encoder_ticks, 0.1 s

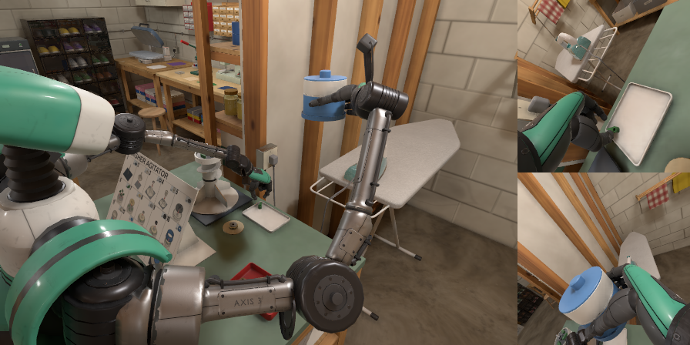R joints 81 39 -31 78 88 -66 58, 625 -152 523, 8 93 -37, 100 -9 -1, 91, tips 15 -11 123, 20 96 126, 3 95 126, -13 93 122, -28 94 107. L joints 96 25 -115 64 78 -35 22, 675 133 77, 8 15 -99, -89 45 0, 11, tips 15 -28 124, 16 -65 125, 6 -44 74, -10 -40 66, -22 -39 60. Torso joints 292. Base. Camera -12 -542 738, 61 61 -50, 71 -71 0
2968,2492,1695,2935,3045,1296,2711,91,15,-11,123,20,96,126,3,95,126,-13,93,122,-28,94,107,3135,2337,740,2780,2934,1648,2301,11,15,-28,124,16,-65,125,6,-44,74,-10,-40,66,-22,-39,60,292,0,0,2048

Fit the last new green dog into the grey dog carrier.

2968,2493,1695,2935,3046,1296,2711,76,17,24,127,20,76,127,4,83,125,-13,89,122,-28,95,107,3099,2320,755,2710,2964,1669,2236,11,15,-28,124,15,-65,125,6,-44,74,-10,-40,66,-21,-39,60,292,0,0,2048
